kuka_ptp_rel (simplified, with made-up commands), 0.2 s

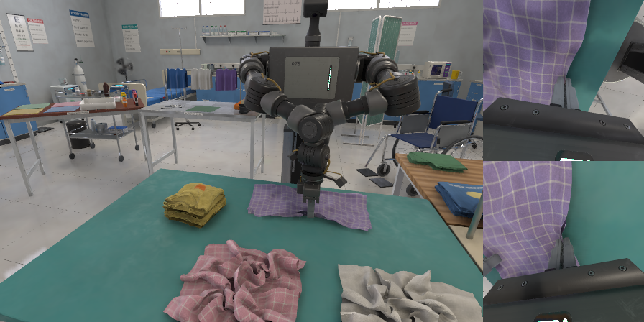R joints 81 -10 -107 50 -71 6 65, 563 22 794, -4 5 -100, 100 -7 -5, 2. L joints 83 3 -111 105 -69 -15 97, 406 28 794, 4 -3 -100, -100 7 -4, 2. Torso joints 730. Base. Camera 1341 -49 1277, -91 -19 -37, -20 98 0

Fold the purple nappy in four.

R: PTP_REL {A1 0.62, A2 1.52, A3 1.34, A4 3.87, A5 0.08, A6 -2.10, A7 1.86}
R: GRIP(4.3)
L: PTP_REL {A1 0.53, A2 1.02, A3 0.92, A4 0.74, A5 0.28, A6 1.25, A7 -0.46}
L: GRIP(0.3)
